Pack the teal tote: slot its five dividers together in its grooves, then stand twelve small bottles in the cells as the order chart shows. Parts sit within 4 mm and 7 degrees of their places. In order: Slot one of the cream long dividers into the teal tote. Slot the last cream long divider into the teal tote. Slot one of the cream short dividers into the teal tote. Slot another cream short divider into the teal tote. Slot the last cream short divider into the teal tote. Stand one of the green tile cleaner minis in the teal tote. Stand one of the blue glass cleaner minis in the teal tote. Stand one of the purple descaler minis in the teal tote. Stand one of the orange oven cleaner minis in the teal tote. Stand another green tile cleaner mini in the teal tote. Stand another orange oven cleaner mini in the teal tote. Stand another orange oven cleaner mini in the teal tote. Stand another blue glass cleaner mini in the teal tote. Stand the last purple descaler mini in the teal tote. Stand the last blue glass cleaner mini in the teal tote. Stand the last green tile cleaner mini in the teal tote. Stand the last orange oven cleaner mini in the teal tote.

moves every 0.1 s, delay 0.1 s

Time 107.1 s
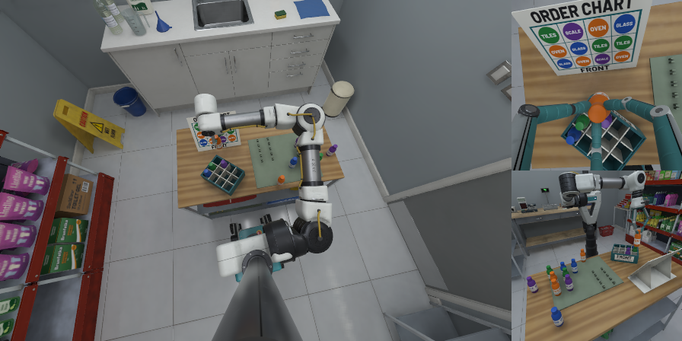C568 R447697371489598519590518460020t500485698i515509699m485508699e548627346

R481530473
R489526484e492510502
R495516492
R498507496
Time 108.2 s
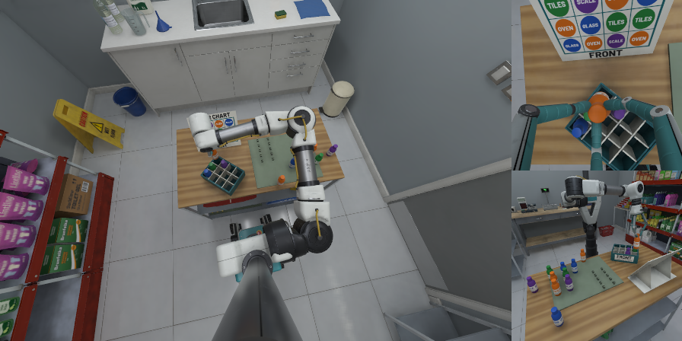C568 R441707362488598518591518463020t500485698i515509699m485508699e542631347

R498534498t500510497m516490493
R498546499499500498500
R499553499
R500553499500500499500e495527504
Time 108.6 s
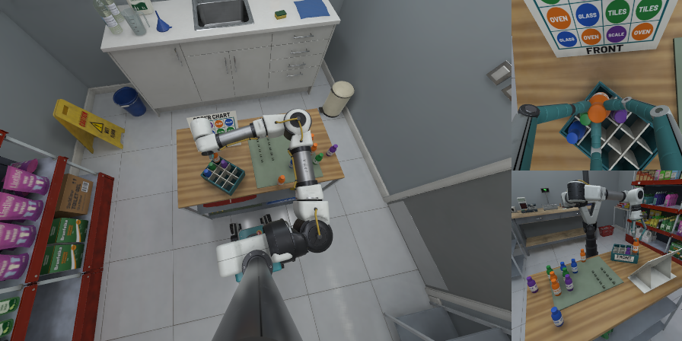C568 R441720362490598517591515462020t500484698i515509699m485508699e539638348

R500547498
R499539498
R499529497
R500521499
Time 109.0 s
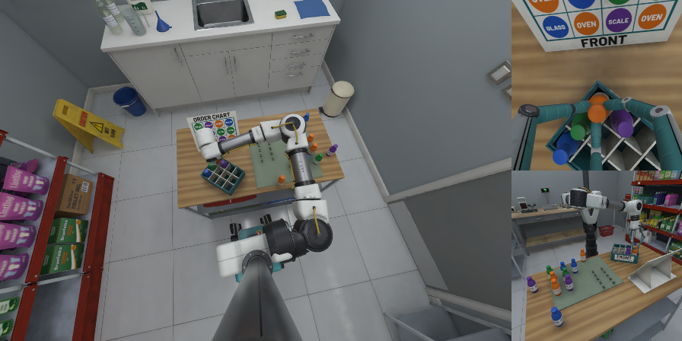C568 R441735362491598517591515462020t500484698i515509699m485508699e538645349

hold
R500505499
hold
hold
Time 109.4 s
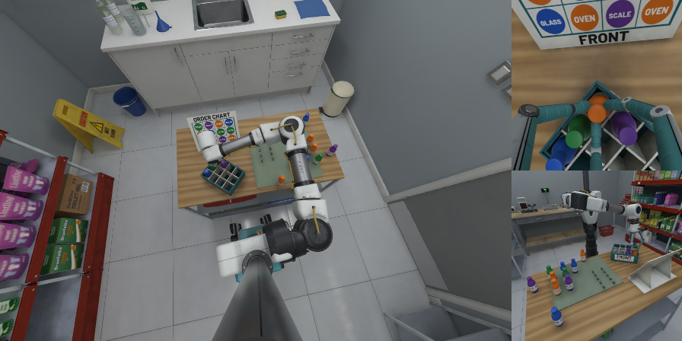C568 R441738362491598517591515462020t500484698i515508699m485508699e538647349

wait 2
Rt500505498i491495497m508496497
Rt500501500i499500500m500500501
Rt500499500i501501500m499500500
Rt500499500i501501500m499501500
Rt500498500i502501500m499501500
Rt500497500i502501500m498501500
Rt500492500i506504500m494504500
Rt500492501
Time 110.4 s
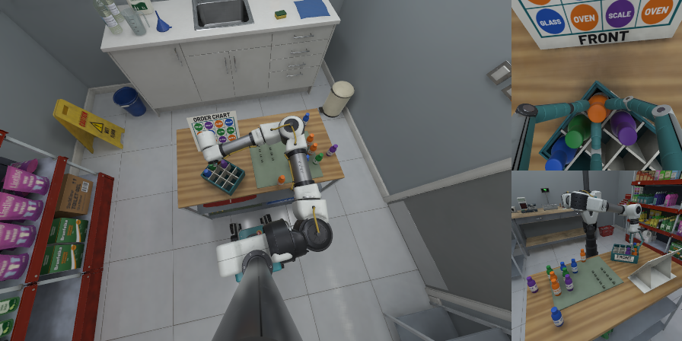C568 R441738362491598517591515462026t500481699i518510699m483509699e538647349

hold
Ri502501500
Rt500499500m499501500
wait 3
R500491499
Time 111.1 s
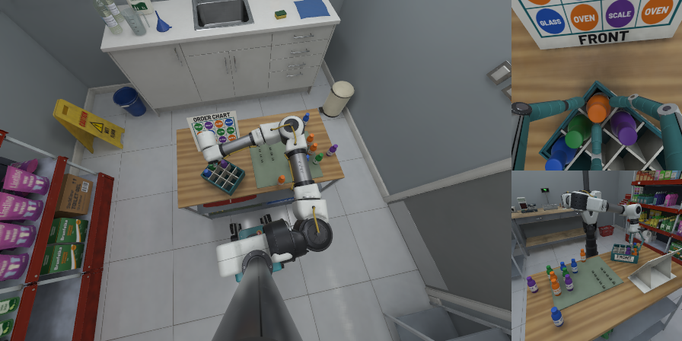C568 R441738362491598517591515462041t500473699i524514699m476513699e538647349

R501478499
R513468501500501500500
R532465503499503500500
R552472507498506500500
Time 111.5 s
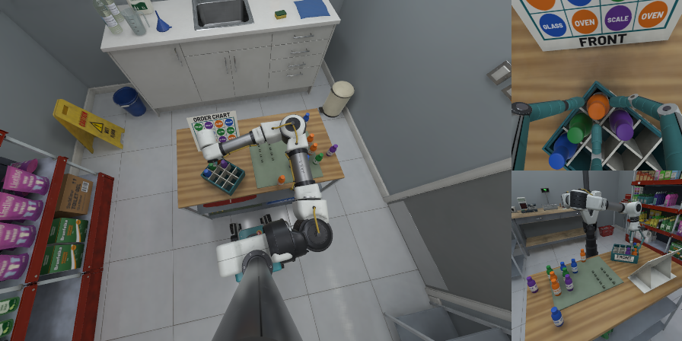C568 R444731362491598517591515462041t500473699i524514699m476513699e543643349

R566482509497510500500e561487498
R571490510497512499500
R573495510497513499500
R573498510496514499500
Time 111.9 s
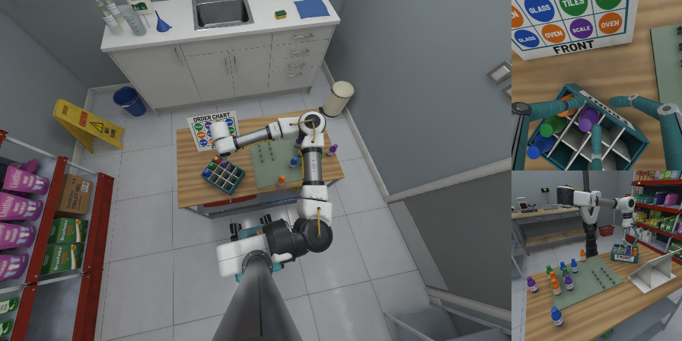C568 R464726365492598516587514452041t500473699i524514699m476513699e563640348

R573499510496514499500
R573500510496514499500e563501481
R573499510496514499500e561500478
R573499510496515499500
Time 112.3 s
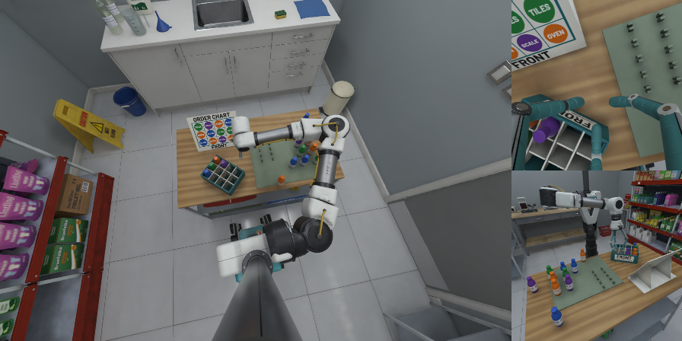C568 R488725369495599512578512439041t500473699i524514699m476513699e583640343

R573498510497515499500
R573501510497515499500
R573501510496514499500
R573501510496514499500e548506467
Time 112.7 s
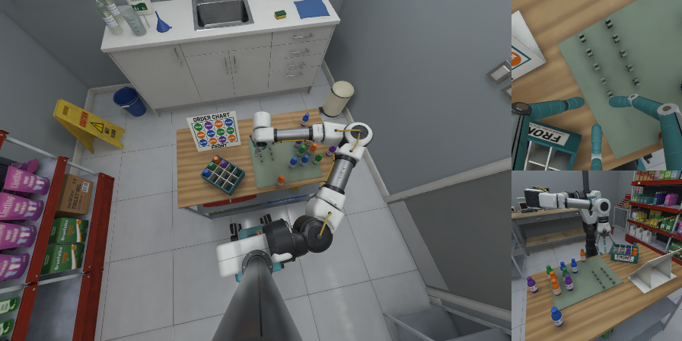C568 R511726373497600509567509426041t500473699i524514699m476513699e601643334

R573500510496514499500e546505465
R573500510497514499500e540504466
R573500510497514499500
R573501511497514499500
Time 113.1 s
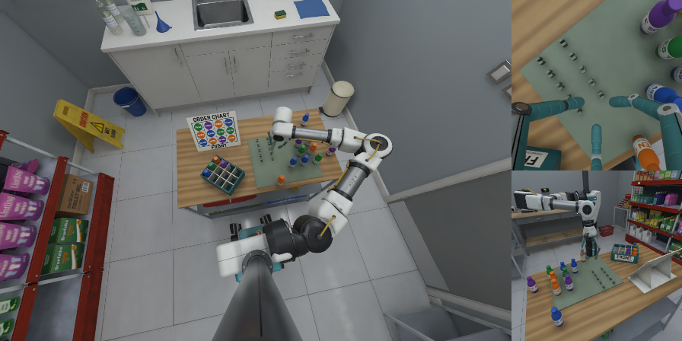C568 R532727377498600506556506418041t500473699i524514699m476513699e612644326

R574502511496514499500
R573503510496513499500
R570505510497512499500
R561506508498509499500e517507477
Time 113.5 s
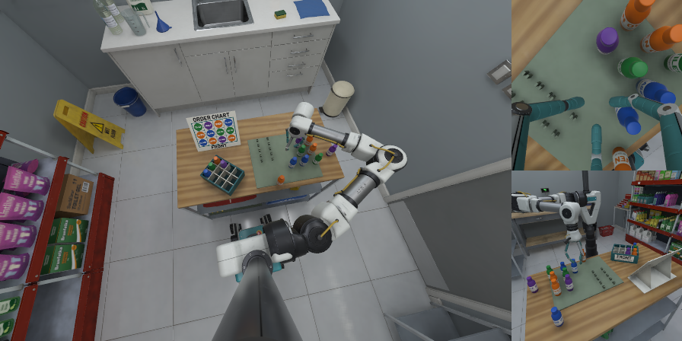C568 R556727380499600502543502410041t500473699i524514699m476513699e622647315

R548508506e513506482
R531506503e508503489
R516504501500501499500
hold
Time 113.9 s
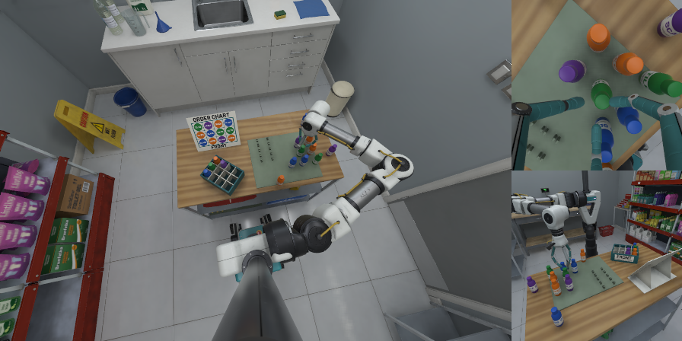C568 R573730383499600500536500407041t500473699i524514699m476513699e627649309

hold
hold
hold
hold
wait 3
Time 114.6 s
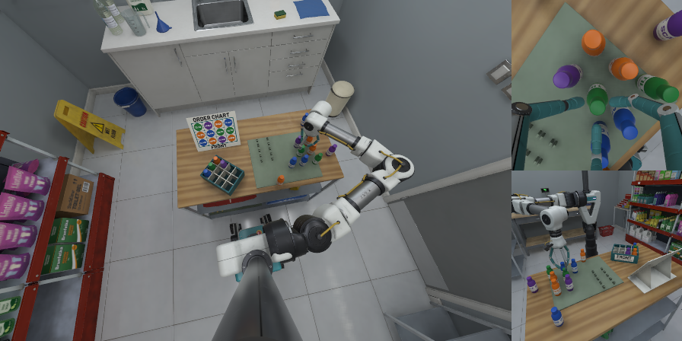C568 R574731384500600500535500406041t500473699i524514699m476513699e627649309

R499508499t500505500i496497500m504498500
R498516499
R499519499t500505500i496497500
R499514499t500505500i496498500m503498500
R499508499t500505500i496498500m503498500
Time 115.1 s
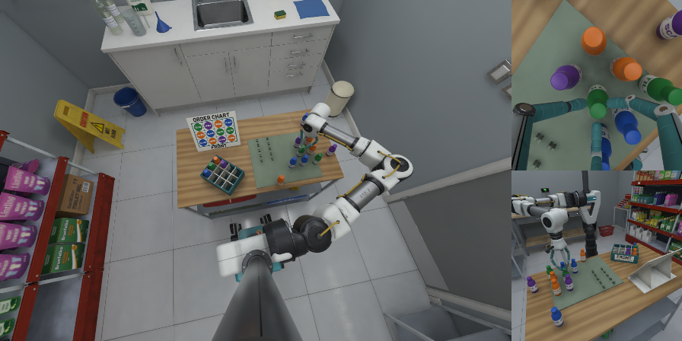C568 R574735384500600499535500406032t500478699i520511699m480511699e627650309

Rt500505500i496498500m503498500
Rt500505500i496498500m503498500
Rt500505500i499500500m503498500
Rt500501500i499500500m500501500
